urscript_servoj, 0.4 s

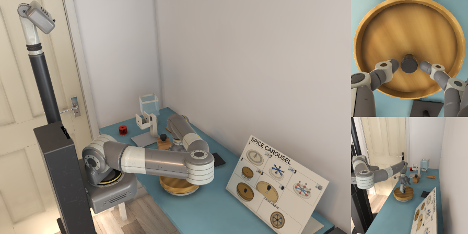R joints 55 88 84 130 119 -101 -159, 451 72 79, 0 1 -100, 8 100 1, 38, tips 0 -32 176, 30 121 160, 0 30 178, -30 119 162. Torso joints 852. Camera -187 -1024 1073, 44 76 -47, 85 -52 -5
servoj([0.9682, 1.5424, 1.4678, 2.2750, 2.0793, -1.7706, -2.7785])
rq_move(191)
set_thumb([0.000, -0.032, 0.176])
set_index([0.030, 0.121, 0.160])
set_middle([0.000, 0.030, 0.178])
set_ring([-0.030, 0.119, 0.162])
set_torso([0.852])

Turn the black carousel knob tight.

servoj([0.9663, 1.5430, 1.4648, 2.2758, 2.0761, -1.7684, -2.7748])
rq_move(229)
set_thumb([0.000, -0.025, 0.175])
set_index([0.030, 0.124, 0.157])
set_middle([0.000, 0.021, 0.177])
set_ring([-0.030, 0.125, 0.157])
